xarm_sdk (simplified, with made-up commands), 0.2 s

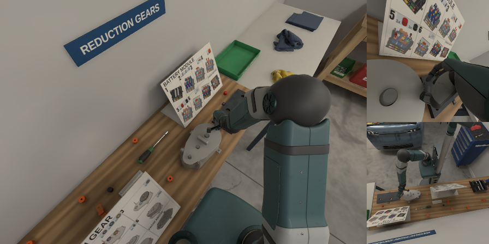R 450 353 74, 2 1 -100, 76 65 2, 4, tips 17 33 106, 20 59 108, 7 44 72. Base. Head 38 59. Camera -7 215 841, 40 32 -86, 62 -79 0
arm.set_servo_cartesian([449.7, 353.2, 74.5, 178.8, -0.1, 130.4])
arm.set_gripper_position(35)
arm.move_thumb(17.2, 32.8, 105.9)
arm.move_index(20.0, 59.3, 108.2)
arm.move_middle(6.6, 44.4, 71.9)
base.move(0.0, 0.0, 0.0)
head.move(38.2, 59.0)

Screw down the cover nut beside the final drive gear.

arm.set_servo_cartesian([450.0, 353.0, 74.7, 178.8, -0.1, 130.5])
arm.set_gripper_position(9)
arm.move_thumb(7.2, 34.8, 105.9)
arm.move_index(27.4, 56.9, 108.0)
arm.move_middle(6.6, 44.3, 71.9)
base.move(0.1, 0.0, 0.0)
